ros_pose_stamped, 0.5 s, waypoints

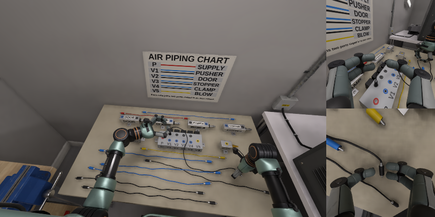R 398 -349 10, 0 0 -100, 64 -77 0, 21, tips 0 -19 129, 12 18 130, -12 18 130. L 548 23 171, 50 -86 -11, -87 -50 0, 22, tips 0 20 129, 12 -19 131, -12 -19 131. Base. Camera 131 7 763, 66 7 -75, 10 -100 0
right_pose: {position: {x: 0.3979, y: -0.3488, z: 0.0102}, orientation: {x: -0.940, y: -0.341, z: 0.001, w: 0.000}}
right_gripper: {position: 0.0206}
right_thumb: {thumb_x: 0.0000, thumb_y: -0.0194, thumb_z: 0.1293}
right_index: {index_x: 0.0115, index_y: 0.0184, index_z: 0.1304}
right_middle: {middle_x: -0.0115, middle_y: 0.0182, middle_z: 0.1305}
left_pose: {position: {x: 0.5479, y: 0.0228, z: 0.1709}, orientation: {x: 0.645, y: -0.372, z: 0.578, w: 0.336}}
left_gripper: {position: 0.0218}
left_thumb: {thumb_x: 0.0000, thumb_y: 0.0201, thumb_z: 0.1292}
left_index: {index_x: 0.0115, index_y: -0.0191, index_z: 0.1310}
left_middle: {middle_x: -0.0115, middle_y: -0.0185, middle_z: 0.1308}
base: {forward: 0.0000, left: 0.0000, turn_left: 0.000}

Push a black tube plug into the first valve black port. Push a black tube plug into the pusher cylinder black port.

right_pose: {position: {x: 0.3978, y: -0.3482, z: -0.0065}, orientation: {x: -0.940, y: -0.341, z: 0.000, w: 0.000}}
right_thumb: {thumb_x: 0.0000, thumb_y: -0.0193, thumb_z: 0.1293}
right_index: {index_x: 0.0115, index_y: 0.0184, index_z: 0.1301}
right_middle: {middle_x: -0.0115, middle_y: 0.0182, middle_z: 0.1303}
left_pose: {position: {x: 0.5479, y: 0.0229, z: 0.1707}, orientation: {x: 0.645, y: -0.372, z: 0.577, w: 0.336}}
left_gripper: {position: 0.0219}
left_thumb: {thumb_x: 0.0000, thumb_y: 0.0201, thumb_z: 0.1288}
left_index: {index_x: 0.0115, index_y: -0.0190, index_z: 0.1311}
left_middle: {middle_x: -0.0115, middle_y: -0.0184, middle_z: 0.1309}
base: {forward: 0.0001, left: 0.0002, turn_left: 0.000}
